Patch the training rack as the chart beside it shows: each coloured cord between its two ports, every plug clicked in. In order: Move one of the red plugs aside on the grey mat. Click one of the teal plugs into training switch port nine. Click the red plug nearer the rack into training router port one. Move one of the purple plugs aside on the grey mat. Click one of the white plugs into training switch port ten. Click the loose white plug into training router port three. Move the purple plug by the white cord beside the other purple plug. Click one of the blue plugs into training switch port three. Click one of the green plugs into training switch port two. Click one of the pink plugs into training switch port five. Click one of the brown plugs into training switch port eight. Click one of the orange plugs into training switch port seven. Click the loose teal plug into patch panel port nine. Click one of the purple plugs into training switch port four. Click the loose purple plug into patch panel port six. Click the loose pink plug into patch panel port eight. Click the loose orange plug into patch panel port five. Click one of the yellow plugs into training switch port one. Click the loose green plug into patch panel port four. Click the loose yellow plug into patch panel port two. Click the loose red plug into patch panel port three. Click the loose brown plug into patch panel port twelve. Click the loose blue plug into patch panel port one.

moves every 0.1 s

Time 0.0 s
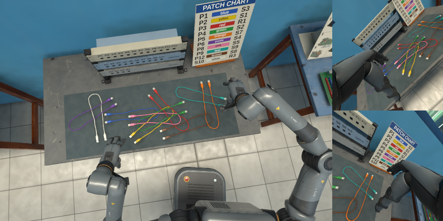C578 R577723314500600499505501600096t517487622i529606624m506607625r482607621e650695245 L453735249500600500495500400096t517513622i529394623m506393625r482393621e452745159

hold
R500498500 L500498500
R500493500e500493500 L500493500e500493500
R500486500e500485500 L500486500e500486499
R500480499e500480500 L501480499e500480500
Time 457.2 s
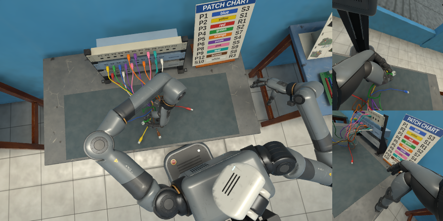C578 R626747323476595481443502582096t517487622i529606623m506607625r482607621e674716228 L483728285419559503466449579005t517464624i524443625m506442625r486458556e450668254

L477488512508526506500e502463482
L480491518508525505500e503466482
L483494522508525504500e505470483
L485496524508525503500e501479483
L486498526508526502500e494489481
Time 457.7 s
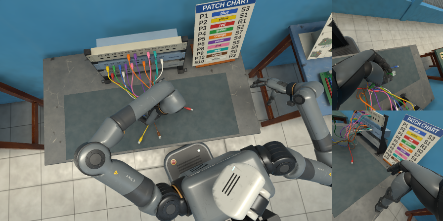C578 R627747323476595481443502582096t517487622i529606623m506607625r482607621e674716228 L472723296427548548509437577005t517464624i524443625m506442625r486458556e452652244

L486500527509526502500
L486501527509525501500
L486500527509525500500
L486500528509526499500
L486500528509526498500
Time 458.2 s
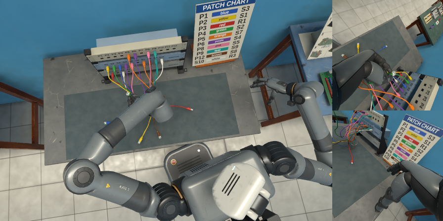C578 R627747323476595481443502582096t517487622i529606623m506607625r482607621e674716228 L466723312459537583541426553005t517464624i524443625m506442625r486458556e444652231

L485501528509525497500
L485501529509526496500
L485501529508526496500
L485501529508526495500
L486503530507526494500
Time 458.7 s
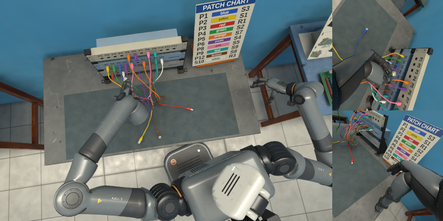C578 R626747323476595481443502582096t517487622i529606623m506607625r482607621e674716227 L460724329505525597552417519005t517464624i524443625m506442625r486458556e437659216

L486504530506525494500
L488504526506522495500
L490503521505518495500
L490503520504515495500
L489504521504515496500
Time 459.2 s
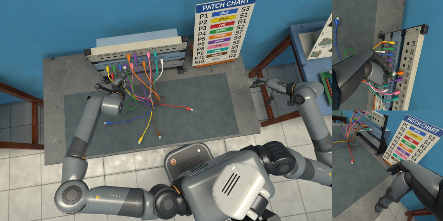C578 R626747323476595481443502582096t517487622i529606623m506607625r482607621e674716227 L457725341540516590546412495004t517463624i524443625m506442625r486458556e434668216

L489506522503516495500e490550507
L490508523503517494500e493552511
L491510524503514494500t503483494m500511494
L494509525502509496500
L497507518501504498500
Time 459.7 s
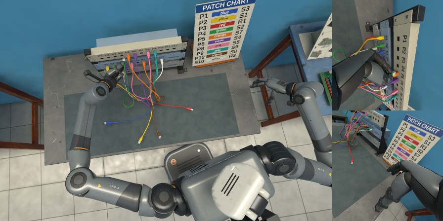C578 R626747323476595481443502582096t517487622i529606623m506607625r482607621e674716227 L454729354566506575533408478004t518464624i524443625m506442624r486458556e432689225

L499503510t502486495i499507497m500509495
Lt502487496i499506498m500508496
L500500500t501488496
hold
hold
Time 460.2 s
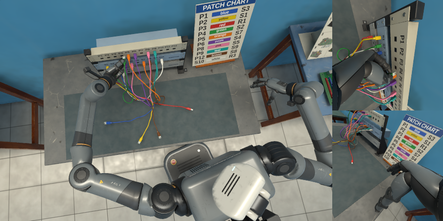C578 R626747323476595481443502582096t517487622i529606623m506607625r482607621e674715227 L453730357567505574532408477005t518464624i524443625m506442624r486458556e433691227

hold
hold
L497502501498497502500
L494504502495495504500
L494503503496496503500t502487496
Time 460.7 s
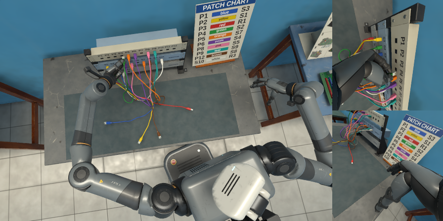C578 R626747323476595481443502582096t517487622i529606623m506607625r482607621e674715227 L452731357564510577536408482005t518464624i524443625m506442624r486458556e433689228

L496502502497497502500
Lt502488497
hold
hold
hold
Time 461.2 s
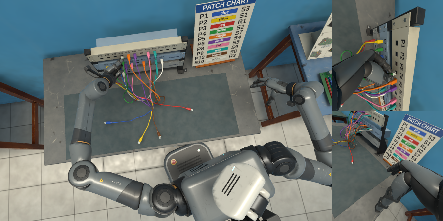C578 R626747323476595481443502582096t517487622i529606623m506607625r482607621e674715227 L451732358561513578538409485005t518464624i524443625m506442624r486458556e434687229

L499499501499501500500
L498499501498501499500
L499499502
L499500502
L499500503
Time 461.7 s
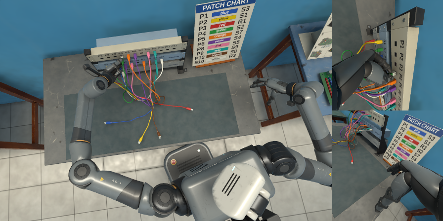C578 R626747323476595481443502582096t517487622i529606623m506607625r482607621e674715227 L450732359562514577537408486005t518464624i524443625m506442624r486458556e434688230

L500500504
L500500505
L500500506t501487496
L500500507
L500499507t502486495m500509496
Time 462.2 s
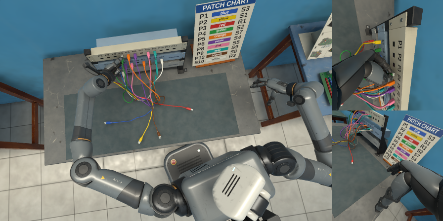C578 R626747323476595482443502582096t517487622i529606623m506607625r482607621e674715228 L450732361562514577537408486005t517464624i524444625m506442624r486458556e435688232

L501499506t503484494i499507497m500510495
L501500505t503482493i499508497
Lt503483494m500511495
hold
hold
Lt501491498i500504499m500505498
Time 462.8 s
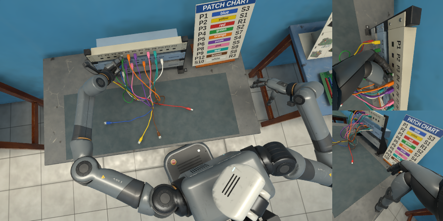C578 R626747323476595482443502582096t517487622i529606623m506607625r482607621e674715228 L450732361562514577537408486004t517464624i524444625m506442624r486458556e435689233

Lt500499500i500499500m500501500
Lt500501500m500499500
Lt500501500i500498500m500498500
Lt500502499i500497500m500498499
Lt500502500i500495501m500497500
